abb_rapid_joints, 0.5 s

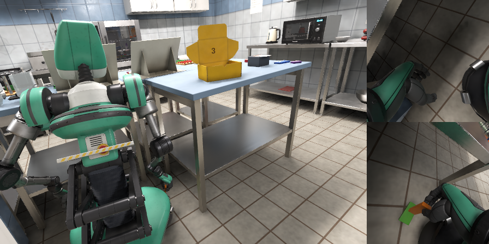R joints 1 11 -13 77 -22 -60 131, 249 -293 160, 5 19 -98, -20 -96 -20, 7, tips 14 32 124, 22 54 125, 4 54 125, -12 49 122, -28 51 110. L joints -4 37 -14 92 27 -42 9, 267 323 222, -48 5 -88, -87 12 48, 52, tips 15 -13 125, 21 -80 125, 4 -80 125, -13 -81 122, -28 -83 109. Torso joints 17. Base. Camera -813 -138 1117, 87 -27 -40, -34 -94 -9
T_ROB_R: MoveAbsJ [0.6,11.5,-12.6,76.6,-21.7,-60.3,131.4], vmax, fine, tool0;
T_ROB_R: g_MoveTo 7.1;
T_ROB_R: Set_thumb [14.2,32.1,124.5];
T_ROB_R: Set_index [21.6,54.2,125.1];
T_ROB_R: Set_middle [3.6,54.3,125.1];
T_ROB_R: Set_ring [-12.5,49.3,121.6];
T_ROB_R: Set_little [-27.8,51.1,109.6];
T_ROB_L: MoveAbsJ [-4.0,37.4,-14.2,91.6,27.5,-42.0,8.6], vmax, fine, tool0;
T_ROB_L: g_MoveTo 52.5;
T_ROB_L: Set_thumb [15.0,-13.0,124.6];
T_ROB_L: Set_index [21.2,-80.4,125.4];
T_ROB_L: Set_middle [4.3,-80.5,125.1];
T_ROB_L: Set_ring [-12.7,-80.8,122.0];
T_ROB_L: Set_little [-27.6,-82.6,109.5];
Set_torso [17.3];
Set_base [0.0,0.0,0.0];

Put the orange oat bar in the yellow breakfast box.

T_ROB_R: MoveAbsJ [0.4,11.8,-12.6,82.5,-15.5,-62.9,127.1], vmax, fine, tool0;
T_ROB_R: g_MoveTo 0.0;
T_ROB_R: Set_thumb [14.6,47.4,119.7];
T_ROB_R: Set_index [19.9,46.5,121.6];
T_ROB_R: Set_middle [4.5,48.3,122.3];
T_ROB_R: Set_little [-27.7,51.1,109.6];
T_ROB_L: MoveAbsJ [-0.6,37.9,-15.2,94.7,35.7,-42.1,5.8], vmax, fine, tool0;
T_ROB_L: g_MoveTo 68.3;
T_ROB_L: Set_thumb [15.0,-5.0,124.6];
T_ROB_L: Set_index [21.2,-88.4,125.5];
T_ROB_L: Set_middle [4.3,-88.5,125.1];
T_ROB_L: Set_ring [-12.7,-88.8,122.0];
T_ROB_L: Set_little [-26.7,-88.6,109.5];
Set_base [-0.1,0.2,0.0];
